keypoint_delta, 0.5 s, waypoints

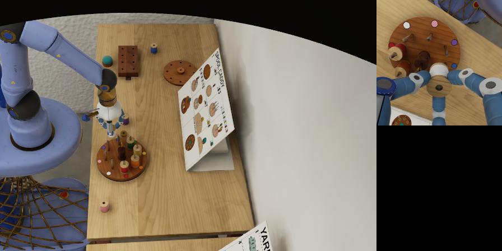R -183 1339 1049, 2 100 1, -9 -1 100, 26, tips 0 -21 146, 18 10 146, -19 10 146. Base. Camera 1512, 6 78 63, 100 -7 0

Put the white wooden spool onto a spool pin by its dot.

R505483425493500514500500484t500509497i487493493m513493494
